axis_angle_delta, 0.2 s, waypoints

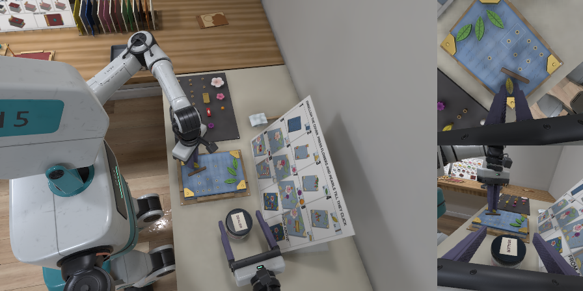R 438 -186 96, 7 95 -31, 100 -7 0, 105. L 369 69 40, 0 -1 -100, -74 -67 0, 15. Base. Camera 284 -343 898, 20 45 -87, 94 -35 3

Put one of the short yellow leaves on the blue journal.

right position: 0.1 0.0 0.0; rotation: -0.48 0.03 0.88 0.1
left position: 0.0 0.1 -0.5; rotation: 0.12 0.14 -0.98 0.2; gripper: 1.0
